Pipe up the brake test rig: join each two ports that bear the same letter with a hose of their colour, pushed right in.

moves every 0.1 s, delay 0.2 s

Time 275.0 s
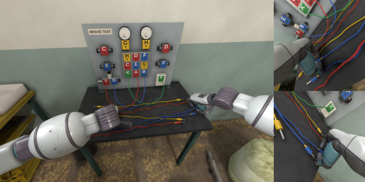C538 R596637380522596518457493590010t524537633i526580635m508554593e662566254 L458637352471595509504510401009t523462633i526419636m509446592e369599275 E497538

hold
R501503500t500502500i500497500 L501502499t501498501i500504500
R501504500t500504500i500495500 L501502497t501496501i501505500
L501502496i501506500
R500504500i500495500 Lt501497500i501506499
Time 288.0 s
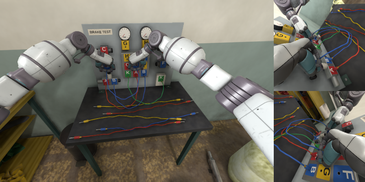C537 R495586425494591542401499489000t526545632i528565634m509555580e591563324 L447587419493591541401498488000t527453632i528435635m509445579e377564302 E497538

R501497496t498495500i498511500m500498510 L500497495t497506501i498490500m500501510
R501492490t499492501i498514501m500500508 L501492489t498509501i498486501m500501511
R501486481500500500500t499490502i497515501m500500508 L503485481t498510501i498486501m500500507e488493492
R503482474t500494501i499507501m500499504 L504482473i499493500m500500504e484492489
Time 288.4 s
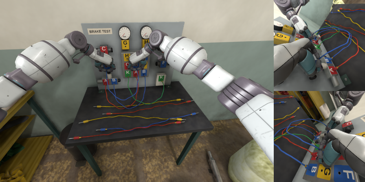C538 R496585421494591542401499489001t524542632i527573634m509554588e593562321 L448586416493591541401498488001t524458633i527426635m509446589e375564299 E497538

R505483465t500498500m500500503 L504482464t500502500i500499500
R506486457i500499500e532498486 L505487454500499500500
R510494451499504501500 L501494449500496500500
R517499450499509501500i500499500 L495501446499490499500
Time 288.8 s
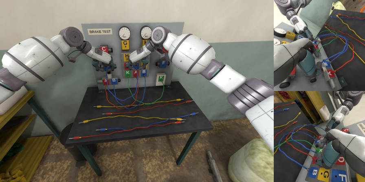C538 R497579408495590542401499489011t524536633i526581635m509554592e603562317 L449579402493591542401498487010t524464633i526420635m509446592e367562293 E497538

R523508456498514502500 L489508451498485498500
R526514466498518502500 L485514460499482497500
R526519475498520502500 L483519468499481497500
R526520479498520502500 L481521470499480497500e476499466
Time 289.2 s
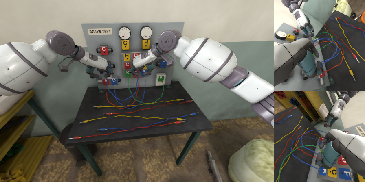C538 R506581391500591542400497507010t524536633i526580635m509554592e620565307 L446582383487591540405500469010t524463633i526420635m509446593e354564279 E497538

R526520480498520502500 L481520470499480498500e478499467
R527520479498520502500 L481519470499480498500
R526519479499520502500 L482519470499480498500
R527519479499520502500 L482519471499480498500
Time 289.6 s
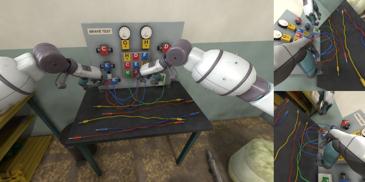C538 R517589382508592538406494535010t524536633i526580635m509554592e631568297 L438590370480592535418503444010t524463633i526420635m509446593e345564265 E497538

R527519480499520501500 L482519471499480498500
R527519480499520501500e518504478 L481519471499480498500
R526520480499520501500 L481520471499480498500
R526521479499520502500 L481521471499480498500
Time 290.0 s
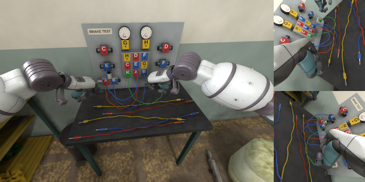C538 R528597374516593533420492559010t524536633i526580635m509554592e640571287 L430597358474593527437505423010t524463633i526420635m509446593e340565253 E498538

R526522479498520502500 L482522471499480498500
R525523480498520501500 L483523471499480498500
R525524481499520501500 L482524472499480499500
R525526481499520501500 L482527472499480499500
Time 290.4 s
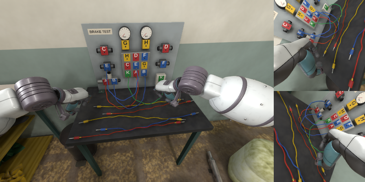C538 R539606365521594526440492579010t524536633i526580635m509554592e645574278 L423606346471594519461507408010t524463633i526420635m509446593e336565244 E497538

R524528481499520501500 L483528472499480498500e496501485
R523530481498520501500e507508485 L484530472499480498500e496501487
R523531482498519501500 L483530474499480499500
R522529483499519501500 L485529475499481499500
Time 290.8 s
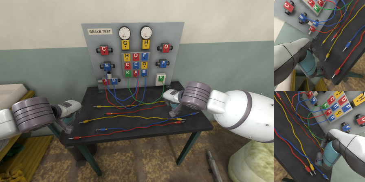C538 R549617357524595518465492593010t524536633i526580635m509554592e649578271 L416617334470595510488507401010t524463633i526420635m509446593e334565236 E497538

R519526484499516501500 L487525478499484499500
R515519488499512500500 L490519483499488499500
R510511493499508500500 L493512490499492500500
R504505497 L497506496
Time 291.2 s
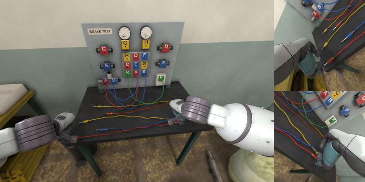C538 R557627351525596510486493599010t524536633i526580635m509554592e651581265 L410627325471596503511506401010t524463633i526420635m509446593e333567232 E497538

hold
hold
R499500500
hold
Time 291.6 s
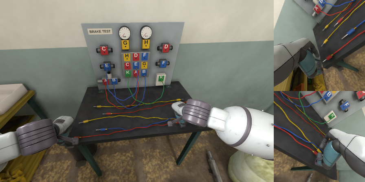C538 R558629350525596509490493599010t524536633i526580635m509554592e651581265 L410629324471596502514506401010t524463633i526420635m509446593e334568232 E497538

hold
L506502501
L516506501
L522511502501500499500
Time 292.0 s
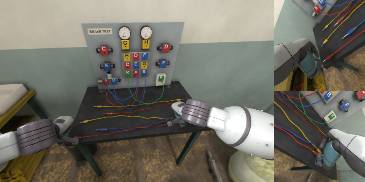C538 R558629350525596509490493599010t524536633i526580635m509554592e651582265 L410629324470596502514506401010t524463633i526420635m509446593e334569233 E497538

L523515502
L516516502
R500500500 L508516501
L501512500
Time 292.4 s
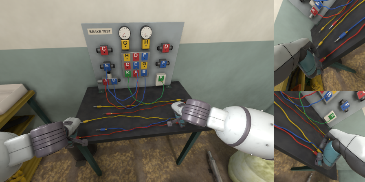C538 R558629350526596509490493599010t524536633i526580635m509554592e651582265 L418634325471596502514507401010t524463633i526420635m509446593e338577238 E497538

L500506500
hold
hold
L500501500t500499500
Lt500496500i500504500
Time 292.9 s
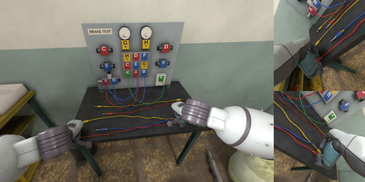C538 R558629350525596509490493599010t524536633i526580635m509554592e651582265 L419637325471596502514507401009t524463633i526420635m509446593e339579239 E497538

Lt500495500i500505500
hold
L500501500i500505500
Lt500498500i500505500
hold
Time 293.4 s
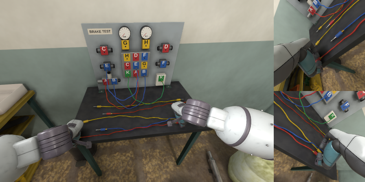C538 R558629350525596509490493599010t524536633i526580635m509554592e651582265 L419637325471596503514507401002t524458633i527425635m509446593e339579239 E497538

Lt500502500i500500501
Lt501497498i501503498m500500499
Lt501492496i501507496m500501496
Lt502489495i502510495
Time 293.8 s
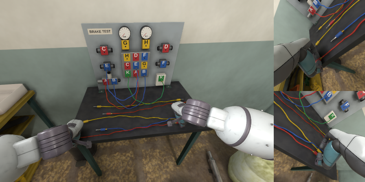C538 R558629350525596509490493599010t524536633i526580635m509554592e651582265 L419637325471596503514507401001t524458633i527428635m509446592e339579239 E497538

Lt501491496m500500496
Lm500500496
Lt501490496i502510495m500500496
Lm500500496
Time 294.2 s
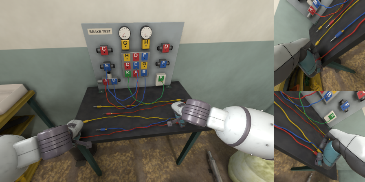C538 R558629350525596509490493599010t524536633i526580635m509554592e651582265 L419637325471596502514507401000t524457632i527429634m509446587e339579239 E497538

Lm500500496
Li501511495m500500496
hold
Lm500499497
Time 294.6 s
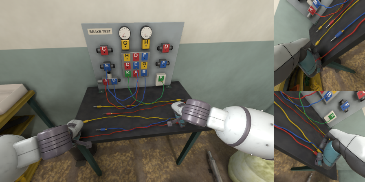C538 R558629350525596509490493599010t524536633i526580635m509554592e651582265 L419637325471596502514507401000t524456632i527429635m509446582e339579239 E497538

L498495500e498494501
L496485500e496489500
L491478499500500502500t502492497i502509496m500499499e496486499
L484477497499499504500t501495498i501506497e494485496
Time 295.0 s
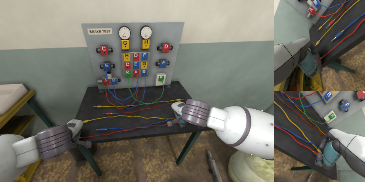C538 R558629350525596509490493599010t524536633i526580635m509554592e651581265 L418635325471596502514507401000t524457633i527429635m509445579e338577239 E497538

L479481496499498506500t501496499i501504498e494485495
L478486496499497506500
L484492497499498505500
L493497499
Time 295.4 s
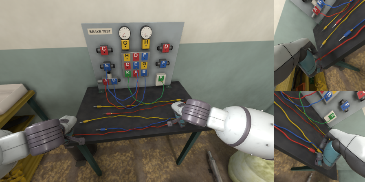C538 R558629350525596509490493599010t524536633i526580635m509554592e651581265 L411627323465594501516507402000t524457633i527429635m509444579e335571236 E497538

L499499500
hold
hold
R495501499504497500500
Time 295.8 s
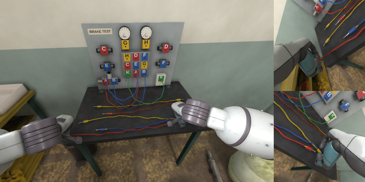C538 R558629350525596509490493599010t524536633i526580635m509554592e651582265 L409626323463593500517507402000t524457633i527429635m509444579e335570236 E497538

R490503498508495501500
R485506497512493502500
R483507496514491503500
R483509496513491502500
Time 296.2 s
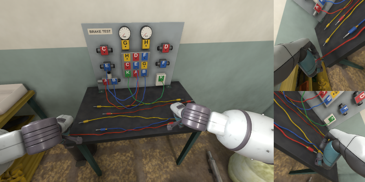C538 R555630350523595519484484597010t524536633i526580635m509554592e651583263 L409626323463593500517507402000t524457633i527429635m509444579e335570236 E497538

R486510497511493502500e502505490
R492512497
R498513496501498501500
R501509494497499500500
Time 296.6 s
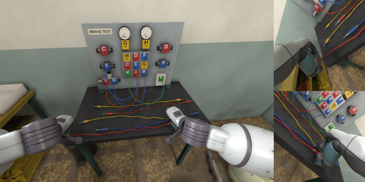C538 R549634349519592535476470592010t524536633i526580635m509554592e652586259 L409626323463593500517507402000t524457633i527429635m509444579e335570236 E497538

R502504492494500499500
R503503490491502498500
R502503490489503497500t500499501
R501503491491505497500
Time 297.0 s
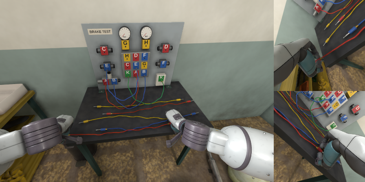C538 R549636346520594528476477594009t524538632i526580635m509554592e652585259 L409626323463593500517507402000t524457633i527429635m509444579e335570236 E497538

R500503492493506498500
R498503496496505499500t500499501
R496503501
R496502502499501500500t501498502
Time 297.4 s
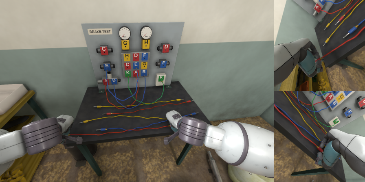C538 R550637343524596517482487597009t523538632i526580635m509554592e650587262 L409626323463593500517507402000t524457633i527429635m509444579e335570236 E497538

hold
hold
Rt503498502
hold
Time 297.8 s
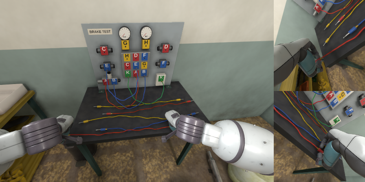C538 R549637343524596516482488598010t523537633i526580635m509554592e649588264 L409626323463593500517507402000t524457633i527429635m509444579e335570236 E497538

R499503501t502502500i500497500
Rt502504500i501495500
R498504500
Ri500495500
Rt501502501i500495500
hold
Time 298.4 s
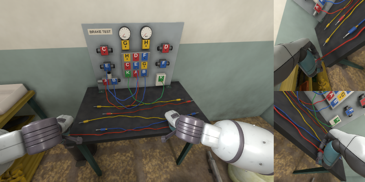C538 R548637343524596516482488598004t523540632i527575635m509554592e648588264 L409626323463593500517507402000t524457633i527429635m509444579e335570236 E497538

Rt501503500i500495500
Rt501499500i500499500
Rt502503498i501496498m500500499
Rt502508497i501493496m500499496
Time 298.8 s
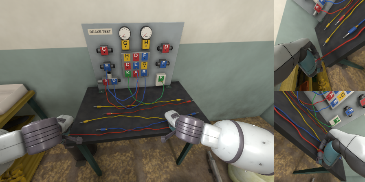C538 R548637343524596516483488598001t523541633i527571635m509554592e648588264 L409626323463593500517507402000t524457633i527429635m509444579e335570236 E497538

R499498500t502511496i502490495 L503497503500502500500
R496488500m500500496 L509491508499506501500
R491477503501498499500i502491496m500500496e496494513 L516484514499511501500
R486469506500494498500t502505498i501494498m500500496 L523478519498515501500
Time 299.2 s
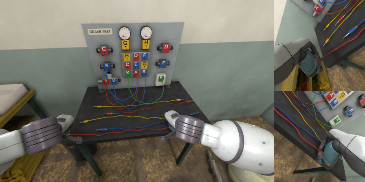C538 R548635343524596516482488598000t523543632i527570635m509554588e648588264 L410624324462593501513506401000t524457633i527429635m509444579e336571237 E497538

R481466511499489497500t501504499i500495498m500500496 L526474522498517501500
R478465515498484496500m500500496 L528472523498518502500t501495497i501505497
R477466517498482496500m500500496 L528472523498518502500t501494497i501506497
R476466518498481496500t501505498m500500496e490484525 L528472523497518502500t501493496i501507496
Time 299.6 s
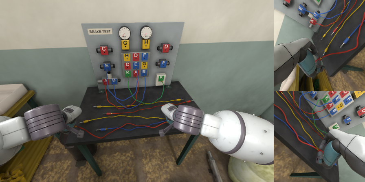C538 R541622347526595519469490594000t523542633i527570635m509554583e645585273 L420614333461592507491503400000t524457633i527429635m509444579e339572246 E497538

R476467518498481496500t501506497i501494497m500501497e489482526 L528472523497518501500t501492496i501508496
R477466518498481496500t502508496i502493496 L528472523498519501500t501490496i501509495e512493528
R477467517498481496500t502509496i502492496m500502499 L528472523498519501500t502489495i502510494e512492528
R477466518499482496500t502510496i502491495 L527471523498519502500e514493529
